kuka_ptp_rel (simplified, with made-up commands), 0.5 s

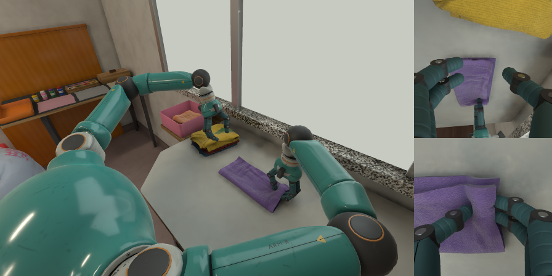R joints 116 63 -74 90 -82 85 -35, 584 -155 21, -1 10 -99, -4 -99 -10, 25, tips 0 -22 145, 12 19 147, -12 21 147. L joints 130 72 -81 94 -68 76 48, 583 144 125, 9 -31 -95, 99 -2 10, 49, tips 0 34 145, 12 -33 146, -12 -32 146. Torso joints 275. Base. Camera 105 -401 598, 50 66 -56, 77 -64 -8

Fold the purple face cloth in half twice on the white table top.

R: PTP_REL {A1 0.15, A2 -0.58, A3 0.00, A4 -0.14, A5 -0.09, A6 0.04, A7 0.45}
R: GRIP(11.6)
R: SET_thumb({thumb_x 0.0, thumb_y 5.4, thumb_z 0.0})
R: SET_index({index_x 0.0, index_y -4.6, index_z -0.4})
R: SET_middle({middle_x 0.0, middle_y -5.1, middle_z -0.4})
L: GRIP(49.3)
